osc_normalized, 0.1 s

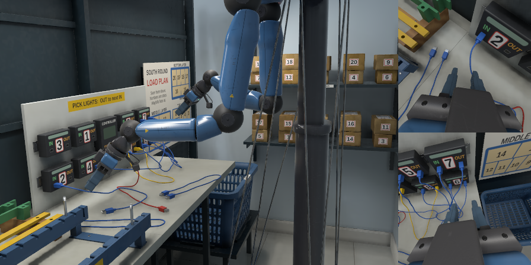R 505 -303 248, 70 0 -71, -1 -100 0, 34. L 562 365 95, 57 29 -77, 45 -89 0, 34. Base. Camera -189 1410 495, 33 -93 -19, -94 -33 -3

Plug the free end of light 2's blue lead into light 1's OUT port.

[0.000, 0.000, 0.000, 0.000, 0.000, 0.000, 0.28, -0.073, -0.024, -0.037, 0.013, -0.006, 0.107, 0.28, 0.000, 0.000, 0.000]
